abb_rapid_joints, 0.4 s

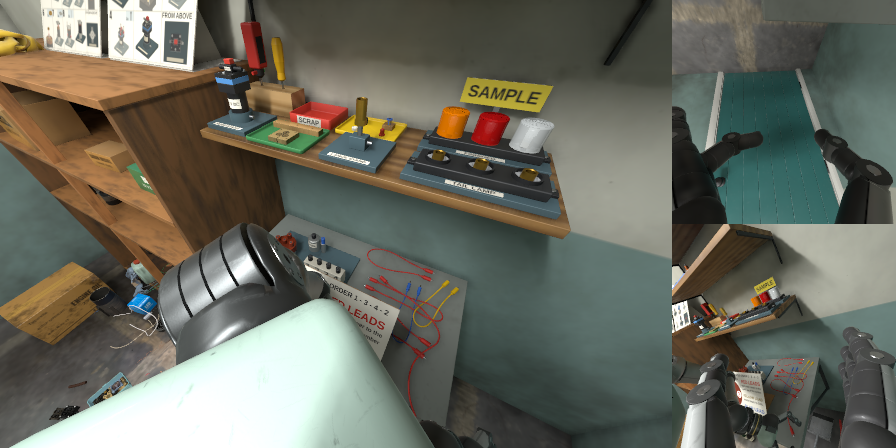R joints -16 51 51 142 -53 29 -166, 408 -223 575, 51 86 -7, 80 -50 -34, 126, tips 0 -75 145, 23 74 147, 0 74 147, -23 74 147. L joints 21 29 -87 128 28 -73 -86, 340 -66 156, 49 -40 -78, 80 56 22, 56, tips 0 44 143, 23 -103 129, 0 -29 131, -23 -102 129. Torso joints 940. Base. Head 61 43. Camera 93 71 812, 35 64 -68, 88 -48 0
T_ROB_R: MoveAbsJ [-15.8,50.8,51.3,142.1,-53.4,29.2,-165.6], vmax, fine, tool0;
T_ROB_R: g_MoveTo 126.1;
T_ROB_R: Set_thumb [0.0,-75.3,145.1];
T_ROB_R: Set_index [23.0,73.6,146.7];
T_ROB_R: Set_middle [0.0,73.6,146.7];
T_ROB_R: Set_ring [-23.0,73.6,146.7];
T_ROB_L: MoveAbsJ [20.7,28.8,-87.1,127.7,28.4,-72.9,-86.2], vmax, fine, tool0;
T_ROB_L: g_MoveTo 56.1;
T_ROB_L: Set_thumb [0.0,44.4,142.6];
T_ROB_L: Set_index [23.0,-102.6,129.1];
T_ROB_L: Set_middle [0.0,-29.4,131.1];
T_ROB_L: Set_ring [-23.0,-102.1,129.2];
Set_torso [940.3];
Set_base [0.0,0.0,0.0];
Set_head [61.1,43.1];

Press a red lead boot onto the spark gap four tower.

T_ROB_R: MoveAbsJ [-15.8,50.8,51.3,142.0,-53.4,29.2,-165.6], vmax, fine, tool0;
T_ROB_L: MoveAbsJ [17.7,37.5,-84.4,126.7,34.7,-52.2,-72.1], vmax, fine, tool0;
T_ROB_L: g_MoveTo 31.8;
T_ROB_L: Set_thumb [0.0,28.4,129.2];
T_ROB_L: Set_index [23.0,-102.6,129.0];
T_ROB_L: Set_middle [0.0,-18.9,130.7];
T_ROB_L: Set_ring [-23.0,-102.2,129.2];
Set_base [0.0,0.1,0.0];
Set_head [61.0,43.1];
